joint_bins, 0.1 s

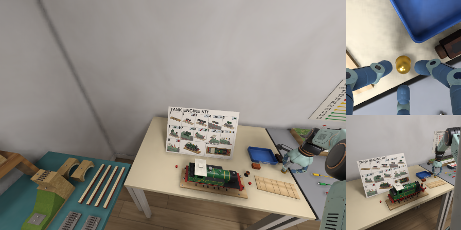R joints 33 52 64 6 56 25, 518 -351 42, 1 -1 -100, 49 -87 1, 34, tips 0 -25 147, 22 13 147, -21 13 147. Torso joints 256. Base. Camera 58 224 716, 77 12 -63, 16 -99 0

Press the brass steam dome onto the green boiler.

128 131 126 128 127 128 61 128 128 128 128 128 128 128 128 128 128 128 128 128
